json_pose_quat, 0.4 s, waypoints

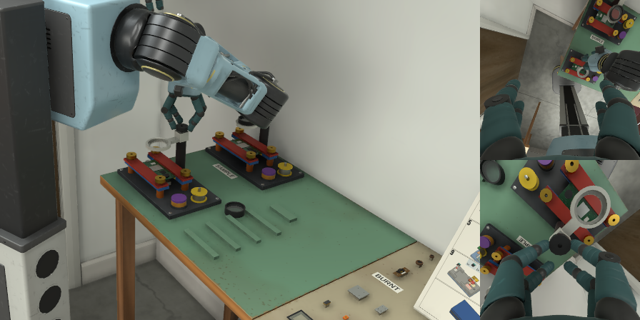R 423 -37 152, 0 0 -100, -39 92 0, 27, tips 19 -21 131, 19 21 132, -19 14 129, -19 -17 130. L 398 108 438, 0 0 -100, 0 -100 0, 112, tips 19 66 131, 19 -66 131, -19 -66 131, -19 66 131. Base. Camera -737 -825 759, 79 42 -45, 50 -86 8
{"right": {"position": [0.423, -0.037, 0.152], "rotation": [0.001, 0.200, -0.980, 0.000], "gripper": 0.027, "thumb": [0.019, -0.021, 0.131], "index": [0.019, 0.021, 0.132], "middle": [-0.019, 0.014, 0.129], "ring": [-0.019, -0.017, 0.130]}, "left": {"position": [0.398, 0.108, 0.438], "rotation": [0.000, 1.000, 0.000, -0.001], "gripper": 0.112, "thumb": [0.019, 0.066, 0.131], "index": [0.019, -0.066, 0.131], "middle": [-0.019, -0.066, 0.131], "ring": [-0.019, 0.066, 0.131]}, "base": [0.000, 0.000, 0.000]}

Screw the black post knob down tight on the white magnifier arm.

{"right": {"position": [0.424, -0.047, 0.152], "rotation": [0.001, -0.068, -0.998, 0.001], "gripper": 0.010, "thumb": [0.019, -0.012, 0.128], "index": [0.018, 0.005, 0.125], "middle": [-0.019, 0.005, 0.126], "ring": [-0.019, -0.008, 0.126]}, "left": {"position": [0.397, 0.108, 0.438]}}
